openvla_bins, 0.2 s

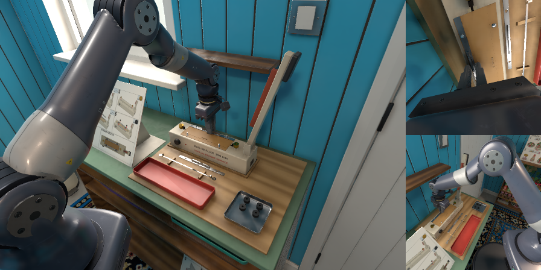R 31 -23 878, 9 78 62, -55 56 -62, 13. Base. Camera 600, -6 -81 -59

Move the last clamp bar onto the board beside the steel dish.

128 128 128 128 128 128 0 128 128 128
